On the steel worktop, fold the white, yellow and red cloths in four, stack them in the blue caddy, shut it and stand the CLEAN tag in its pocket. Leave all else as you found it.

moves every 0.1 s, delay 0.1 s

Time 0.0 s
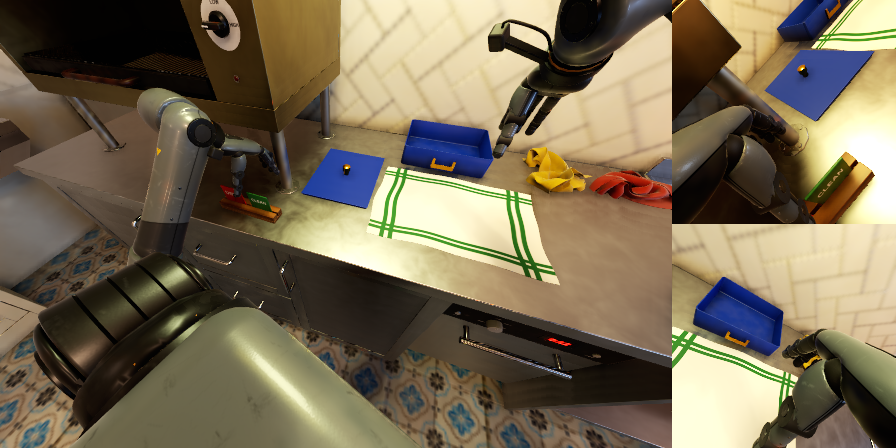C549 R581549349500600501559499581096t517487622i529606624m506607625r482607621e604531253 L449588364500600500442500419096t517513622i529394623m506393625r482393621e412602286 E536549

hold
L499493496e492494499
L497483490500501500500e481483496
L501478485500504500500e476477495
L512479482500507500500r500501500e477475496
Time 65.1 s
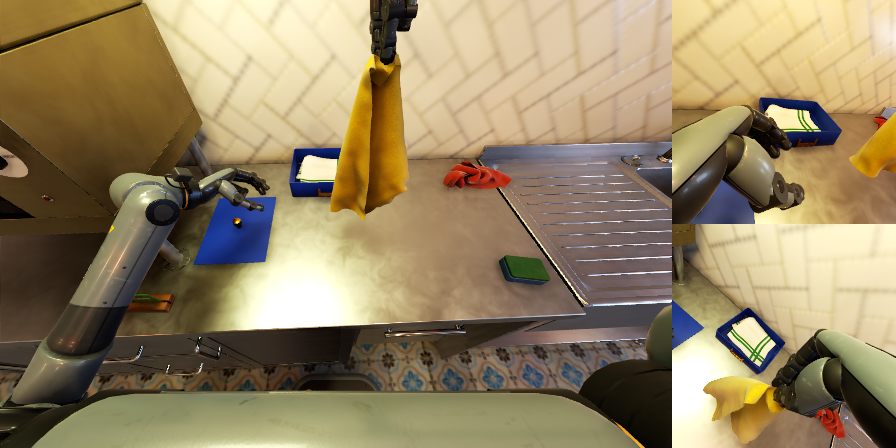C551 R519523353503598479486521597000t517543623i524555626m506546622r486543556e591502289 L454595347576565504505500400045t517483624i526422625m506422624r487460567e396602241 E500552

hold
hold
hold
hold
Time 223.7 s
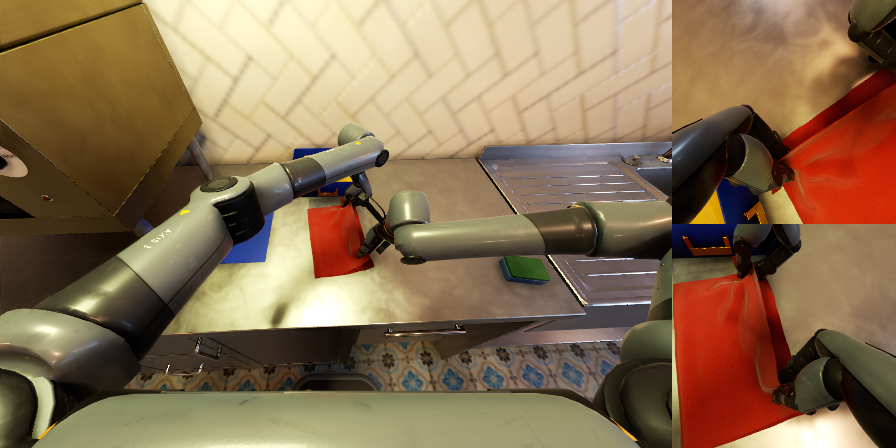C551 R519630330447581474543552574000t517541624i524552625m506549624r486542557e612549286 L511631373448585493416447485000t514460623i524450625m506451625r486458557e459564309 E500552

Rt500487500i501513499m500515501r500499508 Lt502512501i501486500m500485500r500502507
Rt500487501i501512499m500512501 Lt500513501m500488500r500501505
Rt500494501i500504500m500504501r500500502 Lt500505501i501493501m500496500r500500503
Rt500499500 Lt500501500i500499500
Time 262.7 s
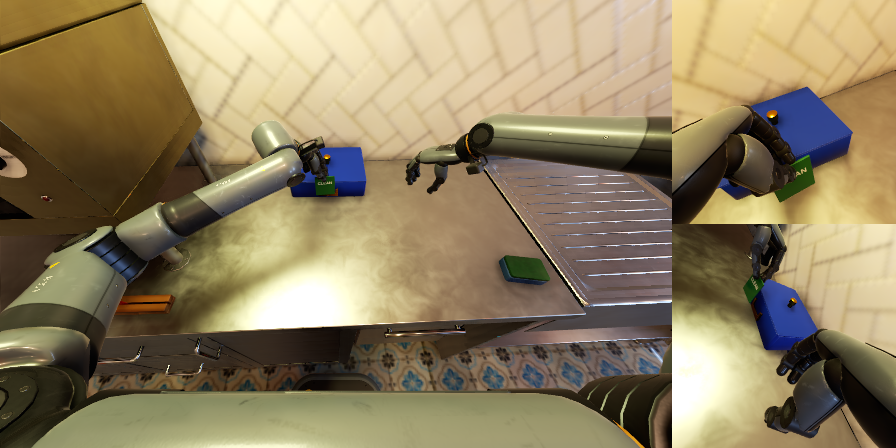C551 R561602370496600503426495567040t517518623i526575624m506575625r485575621e615525277 L494607384541591499501499400000t517461623i524445624m506448625r486458556e412577295 E500552

L501505512
hold
hold
L498500500501499500500
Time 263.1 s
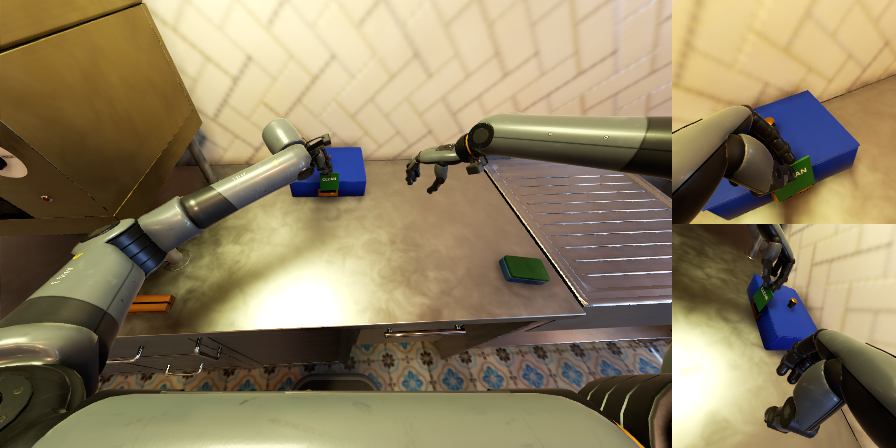C551 R561602370496600503426495567040t517518623i526575624m506575625r485575621e615525277 L495609388541591500502499400000t517461623i524445624m506448625r486457556e414577296 E500552

L499500500
hold
L499500500501501500500
L498500500505503501500e494499497
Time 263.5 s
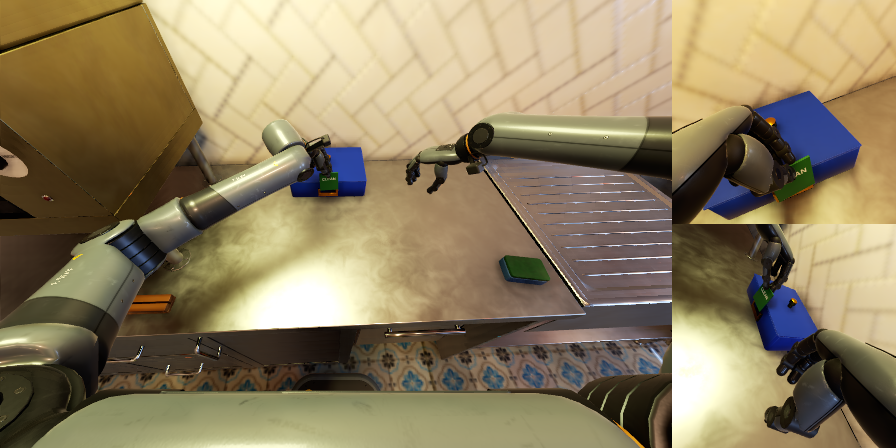C551 R561602370496600503426495567040t517518623i526575624m506575625r485575621e615525277 L495609388541591501502500400000t516461623i524445624m506448625r486457556e414577296 E500552

L498500500508505501500
L499500501508505500500
L499501502506504500500
L499501503504503501500
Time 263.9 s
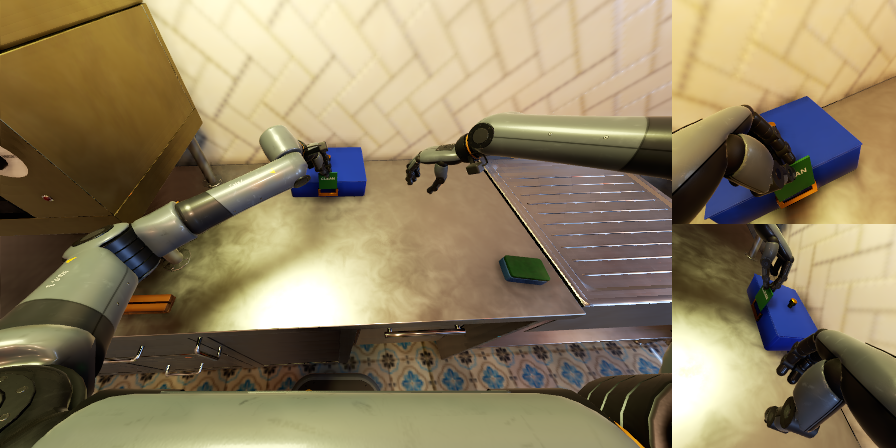C551 R561602370496600503426495567040t517518623i526575624m506575625r485575621e615525277 L494610389540591508496511401000t516461623i524445624m506448625r486457556e411578294 E500552

L499502504
L500504503
L500507500
L500508499
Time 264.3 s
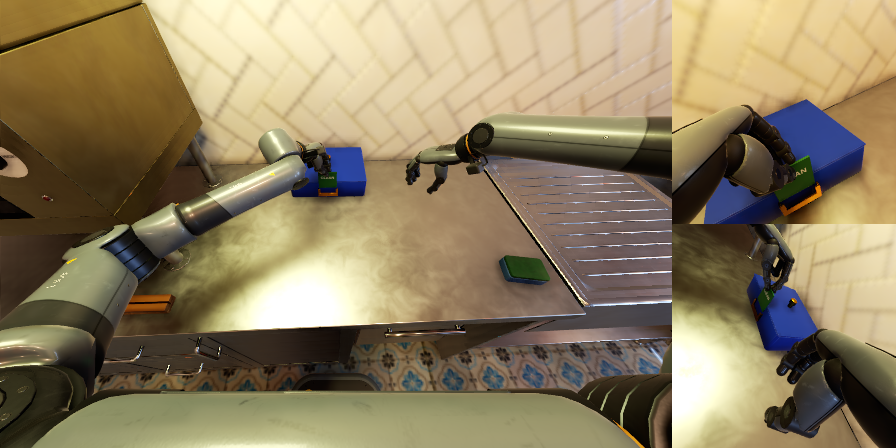C551 R561602370496600503426495567040t517518623i526575624m506575625r485575621e615525277 L494611390540591509493513401000t516461623i524445624m506448625r486457556e411578294 E500552

L500508500
L499507500
L500507500
hold
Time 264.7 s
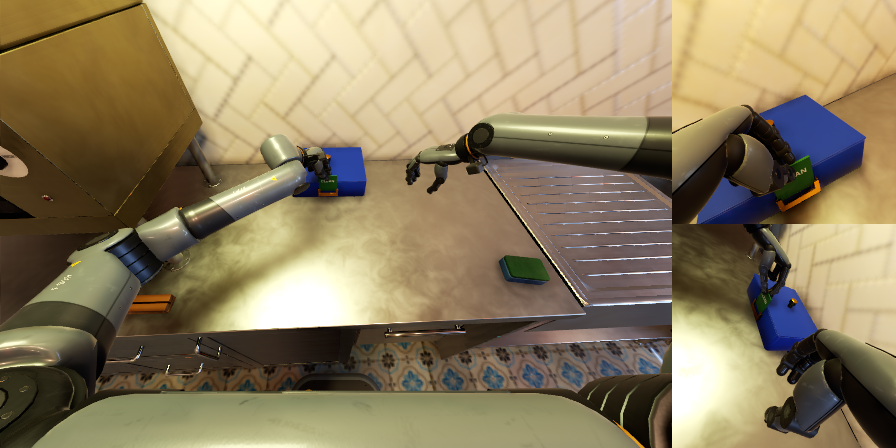C551 R561602370496600503426495567040t517518623i526575624m506575625r485575621e615525277 L494614390539591509494513401000t516461623i524445624m506448625r486457556e412580294 E500552

hold
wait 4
L500499499
hold
hold
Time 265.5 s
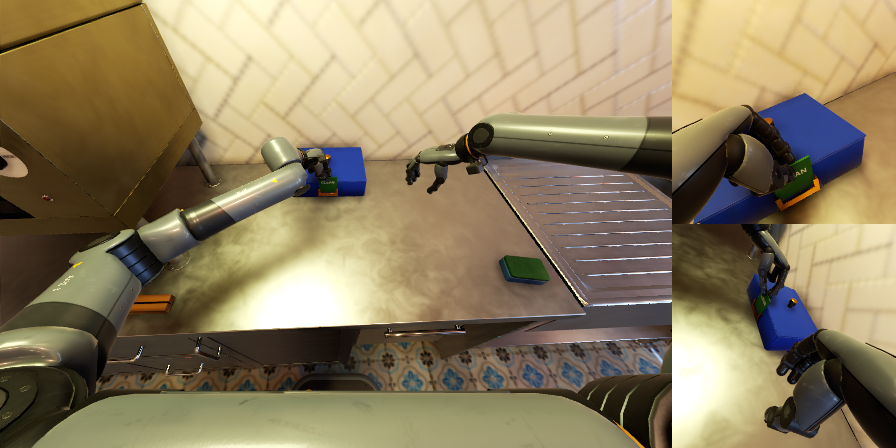C551 R561602370496600503426495567040t517518623i526575624m506575625r485575621e615525277 L494615390540591509494513401000t516461623i524445624m506448625r486457556e412580294 E500552

L500502500
L500504500t501487495
Lt500496499i500502499m500502499
Lt500501500i500499500m500499500
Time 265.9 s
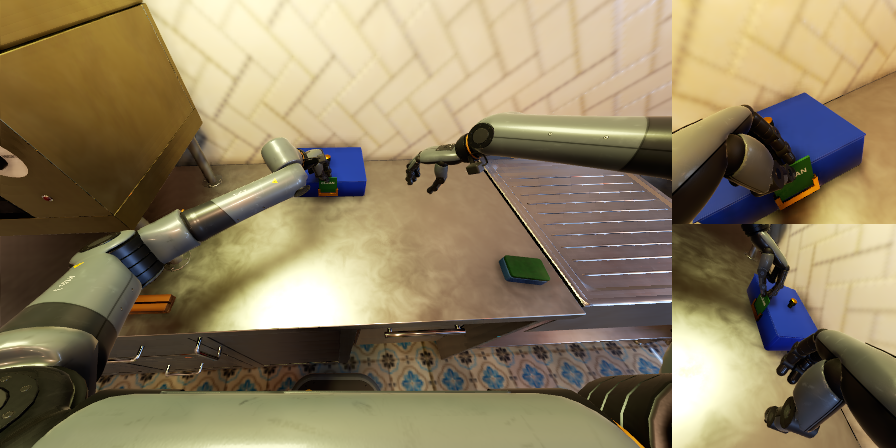C551 R561602370496600503426495567040t517518623i526575624m506575625r485575621e615525277 L494616390540591509494513401000t517461623i524445624m506448625r486457556e412581293 E500552

Lt500501500i500499500m500499500
Lt500502500i500498500m500498500
Lt500502500i500498500m500498500
Lt500506500i501494500m500493500r500501502
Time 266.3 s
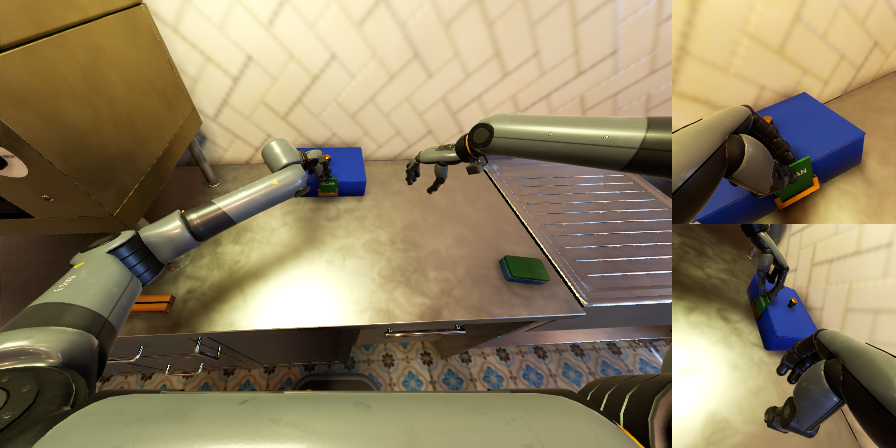C551 R561602370496600503426495567040t517518623i526575624m506575625r485575621e615525277 L494616390540591509494513401002t517463623i524443624m506445625r486457556e412581293 E500552

Lt500507500i501494500m500491500r500501505
Lr500501505
Lr500501505
L500498500t500502500i500498501m500498500r500501505
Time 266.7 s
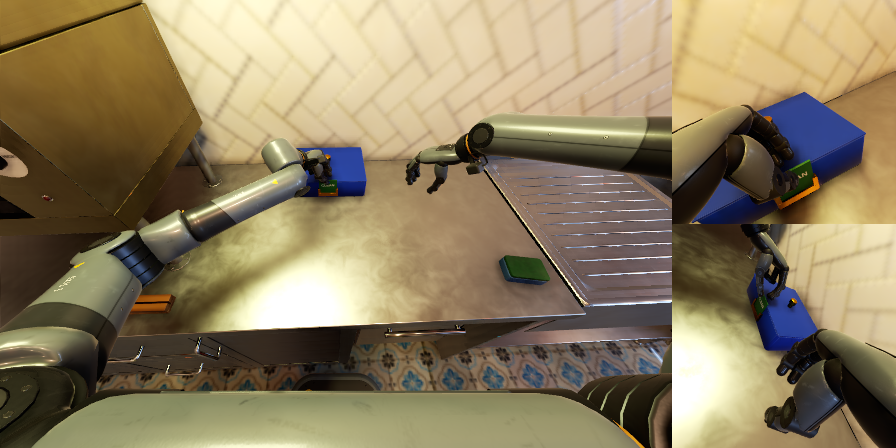C551 R561602370496600503426495567040t517518623i526575624m506575625r485575621e615525277 L494616390540591509494513401016t516469623i525437624m506437625r487458560e412581293 E500552

L499487499t500507500i501492500m500493499r500501504
L498476496t500503500i500497500m500498499r500501503
L494475487499500501500t500507500i501494500m500494500
L489480478498500502500t500510500i501491500m500490500e481489493
